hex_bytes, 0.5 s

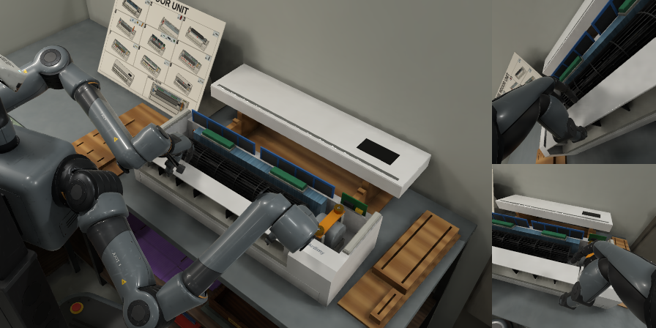R 86 968 783, -38 88 29, 71 8 70, 45, tips 17 4 124, 27 88 125, 6 44 75, -13 40 67. L -191 1028 1069, -18 97 18, -53 6 -84, 35, tips 16 -10 124, 26 -79 125, 6 -45 64, -13 -42 56. Base. Camera 1165, 0 69 72, 100 0 0

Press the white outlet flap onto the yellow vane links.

80080080080080080054C9F176B7C18068787F78008648F580284C8EE800800800800800800CFF800800800800800800800800800800800800800800800
